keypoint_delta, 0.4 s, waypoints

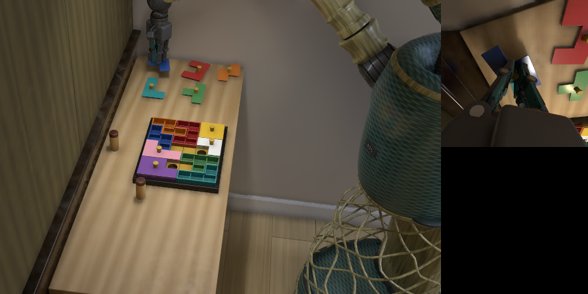R -142 1226 1912, -1 100 -1, 80 0 -60, 11. Camera 1291, 5 65 76, 100 -7 0

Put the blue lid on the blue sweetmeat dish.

R514483340513501494492501505
